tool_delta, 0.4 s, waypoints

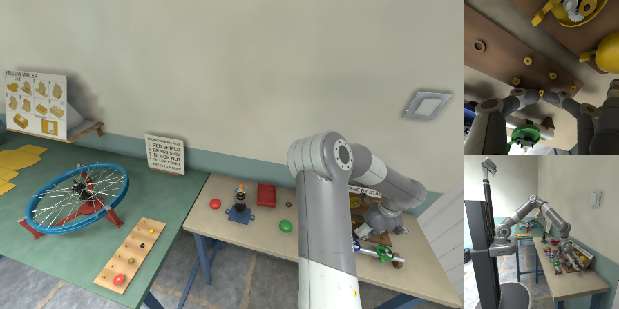R 553 711 383, 14 99 3, 96 -14 24, 4, tips 0 -15 159, 30 125 157, 0 12 161, -30 121 160. Base. Camera 734, 0 62 78, 100 0 0

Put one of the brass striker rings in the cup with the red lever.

R500501493500500500496t500502497i500492507m500495497r500495505 B500500500
